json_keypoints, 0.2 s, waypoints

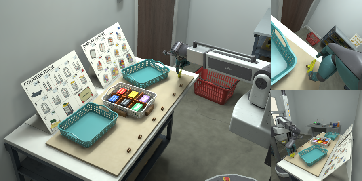R 659 -197 78, 0 -1 -100, 20 -98 1, 32, tips 15 12 122, 15 83 123, 6 36 87, -8 31 78, -18 32 70. Base. Camera -297 1367 1139, 54 -63 -56, -76 -65 1
{"arm": {"points": [658.3, -196.0, 198.0, 653.5, -171.9, 77.7, 663.7, -223.1, 78.3], "thumb": [15.1, 12.2, 122.1], "index": [15.3, 82.9, 123.0], "middle": [6.1, 36.0, 86.5], "ring": [-8.3, 31.2, 77.7], "little": [-18.3, 32.4, 69.9]}, "base": [0.0, 0.0, 0.000]}

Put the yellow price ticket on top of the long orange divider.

{"arm": {"points": [658.5, -195.9, 184.3, 653.7, -171.5, 64.0, 664.0, -223.0, 64.6], "thumb": [15.1, 12.1, 122.1], "middle": [6.3, 35.9, 86.7], "ring": [-8.3, 31.0, 76.8], "little": [-17.8, 32.4, 69.6]}, "base": [0.0, -0.1, 0.000]}
